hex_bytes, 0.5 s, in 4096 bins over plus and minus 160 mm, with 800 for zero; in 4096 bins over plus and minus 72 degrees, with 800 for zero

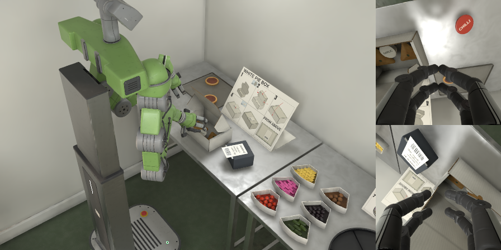R 65 1373 1569, 66 67 34, -75 54 39, 22, tips 18 -19 147, 18 19 147, -18 19 147, -18 -19 147. L -50 1366 1841, 31 93 22, -44 -6 90, 0, tips 18 7 146, 18 -7 147, -18 -6 147, -18 7 147. Base. Camera 1562, 0 66 76, 100 0 0

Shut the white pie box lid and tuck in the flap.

4D65B655277B891479D3F800800800800800800800800800800800800254809A2C89F8FB957FFF8007E97F18008217E18008417EC8007D47E3800800800
